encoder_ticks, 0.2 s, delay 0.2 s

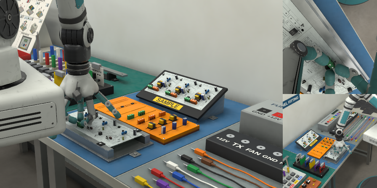R joints -45 38 122 0 20 -55, 358 303 24, 0 0 -100, -18 98 0, 17, tips 0 -16 132, 105 -34 135, 10 14 132, -10 14 132, -106 -34 135. Torso joints 736. Base. Camera -56 -691 488, 50 80 -33, 85 -52 1
1532,2477,3435,2053,2280,1418,17,0,-16,132,105,-34,135,10,14,132,-10,14,132,-106,-34,135,736,0,0,2048

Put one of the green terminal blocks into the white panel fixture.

1533,2477,3436,2053,2280,1417,23,0,-21,132,108,-35,133,13,17,132,-12,17,132,-108,-35,133,736,0,0,2048
